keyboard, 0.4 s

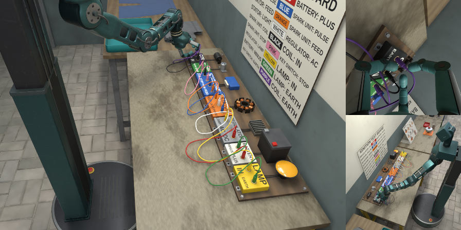R 139 683 1363, 71 64 29, 59 -77 26, 24, tips 0 -22 137, 17 10 137, -17 10 137. Base. Camera 755, 2 65 76, 100 -3 0

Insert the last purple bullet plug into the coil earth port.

> a43 r37 s11 i5 q1 l3 z6 index 3 2 1 middle -3 2 1
